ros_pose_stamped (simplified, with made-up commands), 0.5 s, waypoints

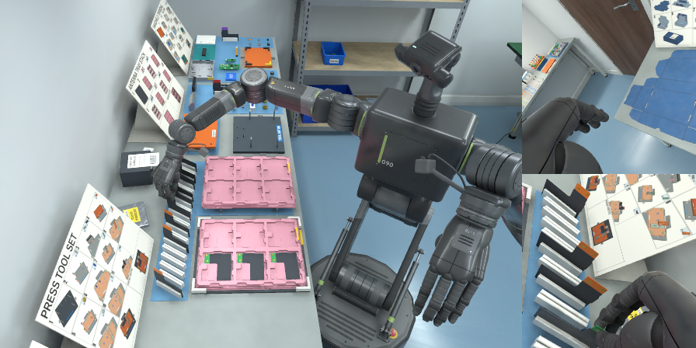R 417 -639 93, 0 0 -100, 100 2 0, 0, tips 15 40 124, 23 52 126, 7 52 125, -10 41 62, -21 39 55. L 607 165 487, 0 0 -100, -100 0 0, 96, tips 15 12 123, 21 -106 124, 4 -106 125, -13 -107 122, -28 -104 102. Base. Camera 1109 106 1095, -64 -37 -67, -53 85 4
right_pose: {position: {x: 0.4166, y: -0.6395, z: 0.0927}, orientation: {x: -0.700, y: -0.714, z: 0.001, w: 0.003}}
right_gripper: {position: 0.0000}
right_thumb: {thumb_x: 0.0151, thumb_y: 0.0404, thumb_z: 0.1238}
right_index: {index_x: 0.0231, index_y: 0.0517, index_z: 0.1256}
right_middle: {middle_x: 0.0069, middle_y: 0.0520, middle_z: 0.1249}
right_ring: {ring_x: -0.0095, ring_y: 0.0406, ring_z: 0.0618}
right_little: {little_x: -0.0206, little_y: 0.0394, little_z: 0.0554}
left_pose: {position: {x: 0.6067, y: 0.1650, z: 0.4872}, orientation: {x: 0.707, y: -0.707, z: -0.001, w: 0.000}}
left_gripper: {position: 0.0960}
left_thumb: {thumb_x: 0.0151, thumb_y: 0.0120, thumb_z: 0.1231}
left_index: {index_x: 0.0211, index_y: -0.1057, index_z: 0.1242}
left_middle: {middle_x: 0.0040, middle_y: -0.1062, middle_z: 0.1253}
left_ring: {ring_x: -0.0125, ring_y: -0.1069, ring_z: 0.1215}
left_little: {little_x: -0.0281, little_y: -0.1044, little_z: 0.1022}
base: {forward: 0.0000, left: 0.0000, turn_left: 0.000}

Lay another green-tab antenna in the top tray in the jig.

right_pose: {position: {x: 0.4051, y: -0.5642, z: 0.1327}, orientation: {x: -0.739, y: -0.671, z: 0.014, w: 0.056}}
right_thumb: {thumb_x: 0.0161, thumb_y: 0.0520, thumb_z: 0.1196}
right_index: {index_x: 0.0221, index_y: 0.0456, index_z: 0.1231}
right_middle: {middle_x: 0.0063, middle_y: 0.0474, middle_z: 0.1228}
right_ring: {ring_x: -0.0100, ring_y: 0.0411, ring_z: 0.0577}
right_little: {little_x: -0.0205, little_y: 0.0397, little_z: 0.0528}
left_pose: {position: {x: 0.6067, y: 0.1651, z: 0.4873}, orientation: {x: 0.707, y: -0.707, z: -0.001, w: 0.001}}
base: {forward: 0.0000, left: 0.0002, turn_left: 0.001}
